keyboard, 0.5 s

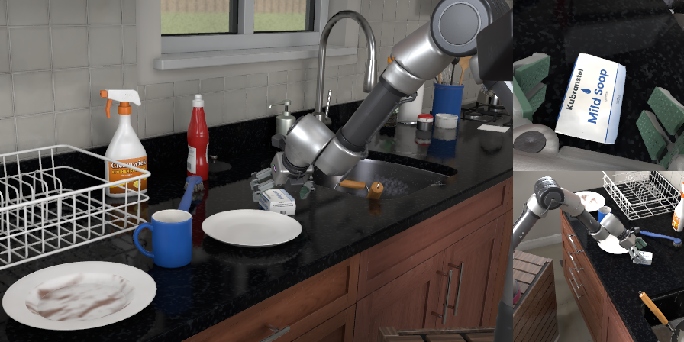R 67 450 1421, -21 69 69, 96 0 28, 106. Camera 498, 1 27 96, 100 -3 0

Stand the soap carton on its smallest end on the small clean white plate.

> a2 f13 w5 x21
